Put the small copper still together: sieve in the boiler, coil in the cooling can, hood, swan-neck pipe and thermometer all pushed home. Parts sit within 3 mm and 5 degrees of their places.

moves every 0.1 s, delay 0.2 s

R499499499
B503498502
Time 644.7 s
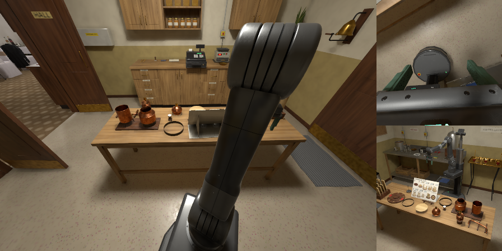C539 R585598374500600500595500468110e528508308

B509494506
B518488513
B528483519
R502501502 B537478525
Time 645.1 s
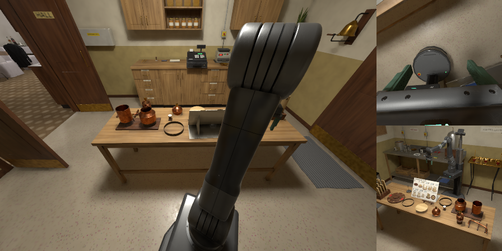C539 R585597374500600500595500468110e528508308

B544473530
B549470535
B553467537
B556466539
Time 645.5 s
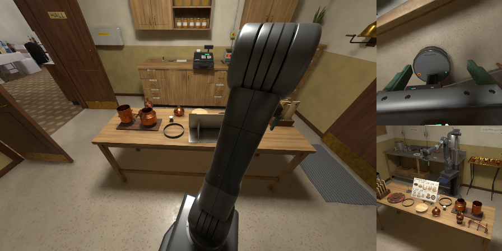C539 R585597374500600500595500468110e527508306

B558465540
B558466539
B555467538
B551470535
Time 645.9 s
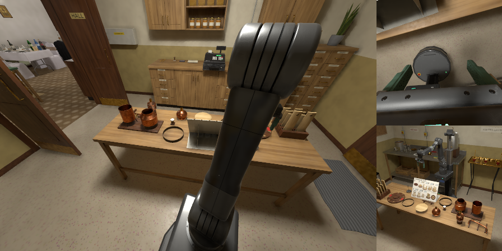C539 R585598374500600500595500468110e526508306

B545473532
B539476527
R498499498 B531481521
B522486515
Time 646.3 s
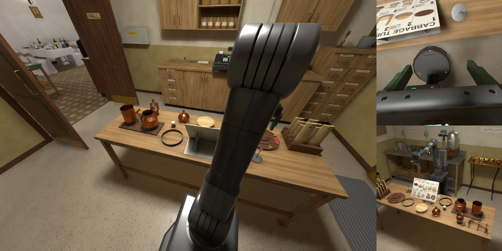C539 R585598374500600500595500468110e526508306

B512492509
hold
hold
hold
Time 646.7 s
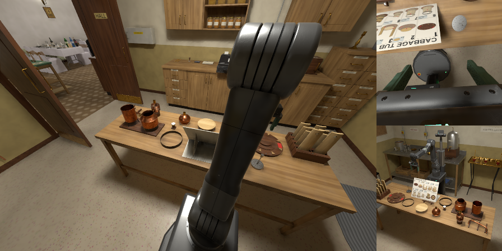C539 R585598374500600500595500468110e528508307

hold
R511510502500500500460
R523519504500500500460
R532527507500500500460
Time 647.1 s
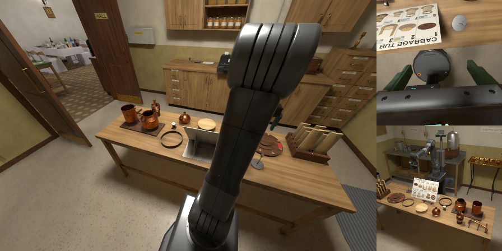C539 R586598374500600500595500468110e529508308

R535531508
R535535507
R533537506500500499461
R529538506
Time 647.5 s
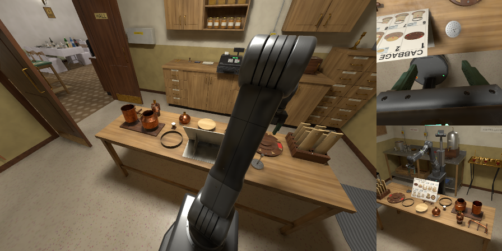C539 R599610377499600500595501468078e537512318

R526540505
R523543504
R521545503
R516545503
